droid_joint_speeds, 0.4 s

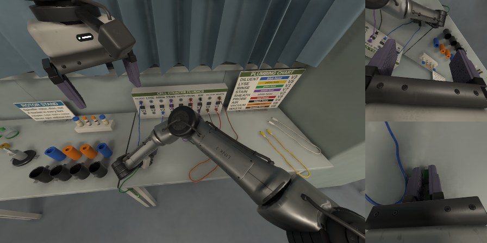R joints 90 4 -128 79 69 -107 -27, 566 -141 22, 22 -84 -50, -97 -26 0, 12. L joints 137 -1 -106 64 139 -98 62, 471 -76 478, 0 0 -100, 0 100 0, 94. Torso joints 258. Base. Camera 220 -51 607, 51 -44 -74, -65 -76 0

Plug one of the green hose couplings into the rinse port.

[0.27, 0.19, 0.00, 0.25, -0.14, 0.09, -0.26, 1.00, 0.00, 0.00, 0.00, -0.01, 0.00, 0.00, 0.00, 0.00, 0.000, 0.000, 0.000, 0.000]
